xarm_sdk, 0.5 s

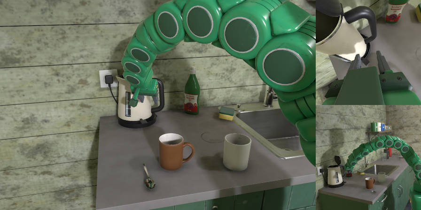R 823 20 144, 52 -45 -73, -68 -73 -4, 48. Camera 0 446 466, 81 -46 -35, -50 -87 -2
arm.set_servo_cartesian([822.8, 20.0, 143.9, -177.1, -43.0, -44.9])
arm.set_gripper_position(433)

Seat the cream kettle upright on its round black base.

arm.set_servo_cartesian([837.4, -44.8, 161.3, -176.2, -43.0, -41.1])
arm.set_gripper_position(460)
